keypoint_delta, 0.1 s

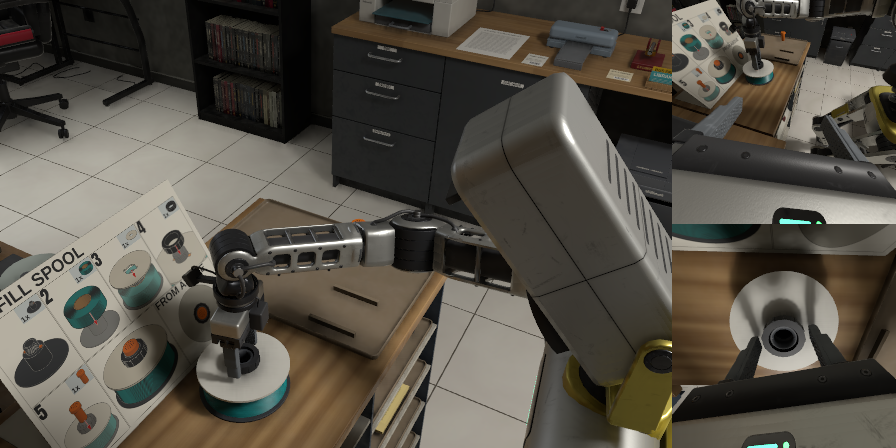R -140 796 746, 0 100 0, 25 0 97, 66. L -100 603 288, 18 44 88, 94 18 -28, 110. Base. Camera 1675, 1 58 82, 100 -2 0

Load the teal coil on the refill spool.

R501500500538499499459499500 B500500500
